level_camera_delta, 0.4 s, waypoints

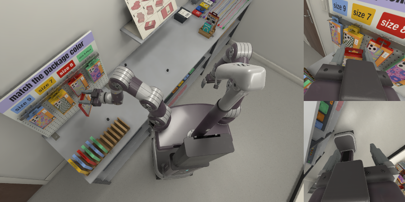R 448 1220 690, 0 100 0, 99 0 11, 94. L -391 1040 498, -98 18 11, 12 0 99, 55. Base. Camera 1435, 2 91 42, 100 -2 0

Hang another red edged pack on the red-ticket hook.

R500500500 L504491565500560501497 B500500500
